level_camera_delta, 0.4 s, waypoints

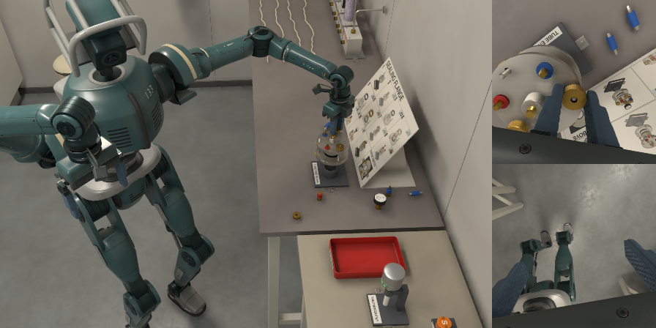R -330 794 749, 0 100 0, -69 0 -73, 110. L 275 1159 1386, 1 100 0, 74 0 68, 25. Base. Camera 1337, -2 69 73, 100 3 0

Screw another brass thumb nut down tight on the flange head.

R500500500 L500501500500558500476 B500500500
